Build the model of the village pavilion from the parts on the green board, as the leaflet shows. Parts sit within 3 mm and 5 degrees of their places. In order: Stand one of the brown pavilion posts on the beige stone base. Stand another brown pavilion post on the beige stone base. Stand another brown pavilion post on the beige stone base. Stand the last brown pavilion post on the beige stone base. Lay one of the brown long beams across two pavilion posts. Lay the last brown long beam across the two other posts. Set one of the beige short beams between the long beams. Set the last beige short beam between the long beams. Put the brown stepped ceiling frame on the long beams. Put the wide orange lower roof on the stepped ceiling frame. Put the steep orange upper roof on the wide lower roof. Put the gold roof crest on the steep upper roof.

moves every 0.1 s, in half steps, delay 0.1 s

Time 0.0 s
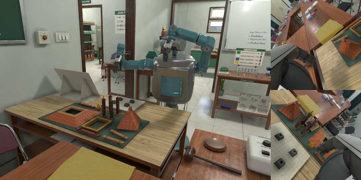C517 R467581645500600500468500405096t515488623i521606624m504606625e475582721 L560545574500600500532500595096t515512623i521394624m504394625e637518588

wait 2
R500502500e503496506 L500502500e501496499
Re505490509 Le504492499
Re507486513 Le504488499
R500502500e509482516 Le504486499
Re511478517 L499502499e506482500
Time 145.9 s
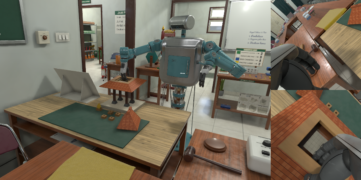C517 R489592619529583548461556427025t515526624i521566626m504565626e489550686 L622584550496600493549508587045t515483624i521423625m504423626e702566589

hold
R500502500
hold
hold
hold
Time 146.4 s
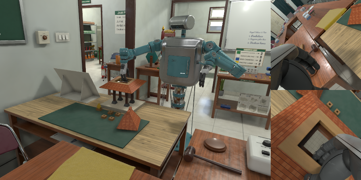C517 R489593619529583548461556427025t515526624i521566626m504565626e489551685 L622584550496600493549508587045t515483624i521423625m504423626e702566589

R500498497
R500498497500500500500t500505499i500495498m500497498
Rt500502500i500498500m500499500
Rt500499500i500501500m500501500
Ri500501500m500501500
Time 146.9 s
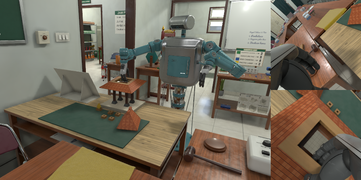C517 R489593619529583548461556427026t515525624i521567626m504566626e489551685 L622584550496600493549508587045t515483624i521423625m504423626e702566589

Rt500498500i500502500m500502500
Rt500497500i500502500m500502500
Rt500494500i500507499m500507499
Rt500494500i500509499m500510499
Rt500496500i500508499m500509498
Ri500503500m500504499
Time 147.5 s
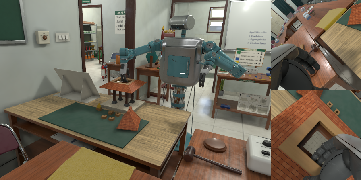C517 R489593619529583548461556427039t515520624i521574625m504574626e489551685 L622584550496600493549508587045t515483624i521423625m504423626e702566589

Ri500499500m500499500
hold
R500500500i500498500
R499498499
R497498497
R497498494
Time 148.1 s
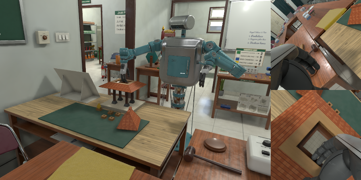C517 R488593619529583548461556427042t515518624i521575625m504576625e489551685 L622584550496600493549508587045t515483624i521423625m504423626e702566589

R497496494
R497490494
R496480493
R497472494
R499468496
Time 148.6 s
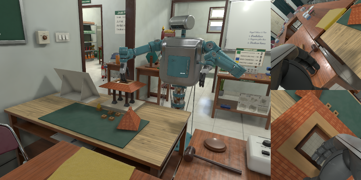C517 R488590617529583548461556427042t515518624i521575625m504576625e489550683 L622584550496600493549508587045t515483624i521423625m504423626e702566589

R499468499
R500472500
R500482500
hold
hold
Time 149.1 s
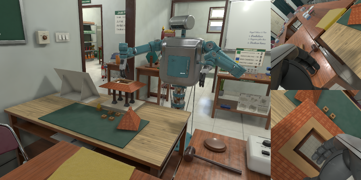C517 R487583617529583548461556427042t515518624i521575625m504576625e489547681 L622584550496600493549508587045t515483624i521423625m504423626e702566589

hold
R500486500
R500472500t500502500i500498500m500498500
R500466500t500504500i500496500m500495500e494474497
R500468500e493468498
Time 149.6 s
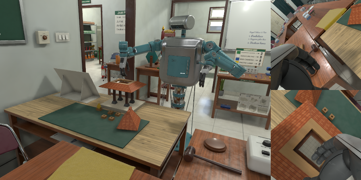C517 R487579617529583548461556427041t515519624i521574625m504575625e489546681 L622584550496600493549508587045t515483624i521423625m504423626e702566589

R500478500t500501500i500500501m500499500e496480498
R500492500t501503500i500498500m500499500e499492499
Rt500501500m500499500
Rm500499500
Rt500501500m500499500
Rt500503500i500498500 B500497505
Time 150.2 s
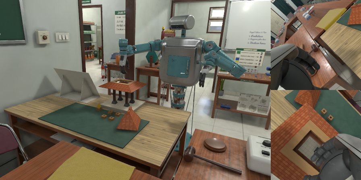C517 R487576617529583548461556427033t515522624i521570625m504571625e488542681 L622584550496600493549508587045t515483624i521423625m504423626e702566589

Rt501507499i500496499m500498499 B501492514
Rt500500501i500501500m500500501 B501487524
Rt500498500m500500501 B502482534
Ri500503501m500501501 B503478543
B504474550
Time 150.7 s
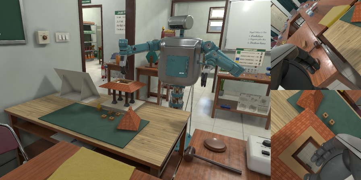C517 R487576610526583550466556424030t515525624i521569625m504570626e484542674 L626584553496600492543508590045t515483624i521423625m504423626e704566597

B504470557
B504467564
B505464569
B506462573
B506460576
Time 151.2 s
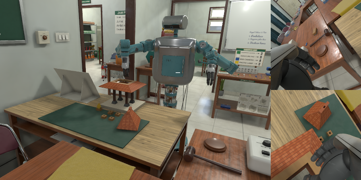C517 R491575587513583555484556419033t515523624i521571626m504571626e473542648 L639584563498600492521509597045t515483624i521423625m504423626e705566624

B506460578
B507460579
B507460578
B506461575
B505463571
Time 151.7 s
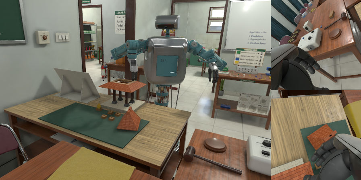C517 R504576560497583556509556418033t515523624i521571626m504571626e468542612 L652584581501600491491509599045t515483624i521423625m504423626e697566658

B505465567
B504468562
B504471555
B503475547
B503480539
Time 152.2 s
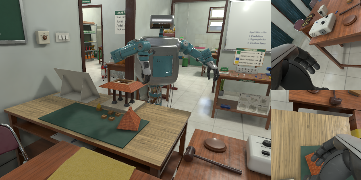C517 R520576540483583554529556423033t515523624i521571626m504571626e473542583 L659584598503600492467509594045t515483624i521423625m504423626e683566684

B502485530
B501489521
B500494511
hold
hold
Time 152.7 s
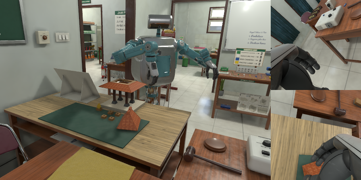C517 R528576534477583551537556426033t515523624i521571626m504571626e477542571 L660584606504600492457508590045t515483624i521423625m504423626e675566694

hold
hold
hold
R492508497497494497500
R483518494493486493500
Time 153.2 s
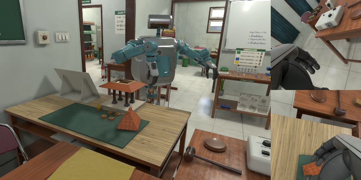C517 R528576534477583551537556426033t515523624i521571626m504571626e476542571 L660584606504600492457508590045t515483624i521423625m504423626e675566694

R472528488490478487500
R464534485489472486500
R461538485486470485500
R461538485485468484500
R461538485486468483500
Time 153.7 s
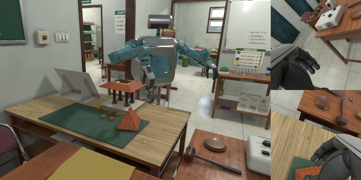C517 R521583530477589539558545431033t515523624i521571626m504571626e467545576 L660584606504600492457508590045t515483624i521423625m504423626e675566694

R461538485488470484500
R461540485488470484500
R459538483486470483500
R458538485485470484500
R458538485485470484500
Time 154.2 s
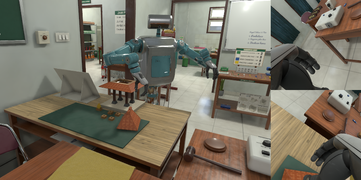C517 R511594525483596522581526448033t515523624i521571626m504571626e457547583 L660584606504600492457508590045t515483624i521423625m504423626e675566694

R461540485488468484500
R459540483488468484500
R459540483486468485500
R461542485486470485500
R469542488489478488500
